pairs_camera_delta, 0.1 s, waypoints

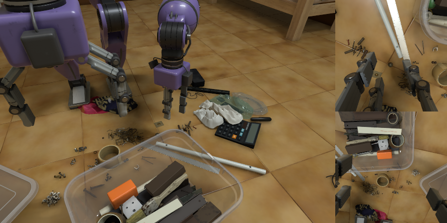R -149 2 353, 2 77 64, -94 22 -24, 128. L 13 -7 721, 0 79 61, -51 53 -68, 44. Camera 628, -2 -77 -64

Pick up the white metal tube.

R: position x=+0 y=+0 z=+0 | L: position x=-15 y=+42 z=+25 rotation rx=-0.8 ry=-5.2 rz=-3.9
